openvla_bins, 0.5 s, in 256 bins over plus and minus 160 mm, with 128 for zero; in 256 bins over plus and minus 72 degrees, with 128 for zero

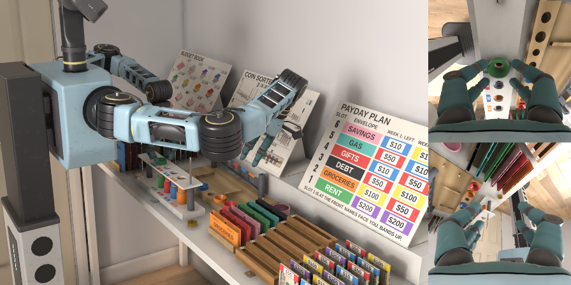R 108 31 1514, -41 81 43, -32 32 -89, 59, tips 19 -38 131, 19 38 131, -19 38 131, -19 -38 131. L -175 43 1834, 0 94 33, 85 -18 50, 36, tips 19 26 131, 19 -26 131, -19 -26 131, -19 26 131. Base. Camera 788, 0 -94 -34

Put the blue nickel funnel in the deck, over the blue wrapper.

128 128 128 128 128 128 136 128 128 128 128 128 128 128 128 128 128 128 128 203 148 127 128 128 128 86 128 128 128 128 128 128 128 128 128 128 128 128 128 128 128
